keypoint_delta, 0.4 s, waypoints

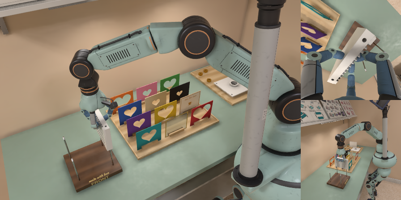R -216 659 695, 2 100 0, -85 2 -53, 21, tips 0 -25 132, 12 9 131, -12 8 130. Base. Camera 876, -2 62 78, 100 4 0

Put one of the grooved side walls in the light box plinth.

R500553500487500492512500508t500513492i496489494m497494500 B500500500
